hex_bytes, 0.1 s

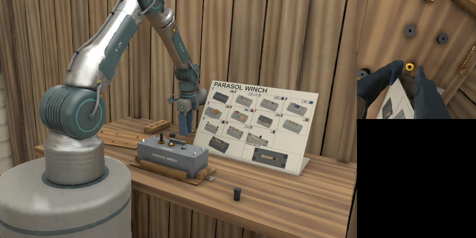R 53 406 1277, 5 99 10, 41 -11 91, 32. Base. Camera 465, 1 27 96, 100 -4 0

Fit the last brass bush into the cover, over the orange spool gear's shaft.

7FC7FA8287FD80A81EA64800800800
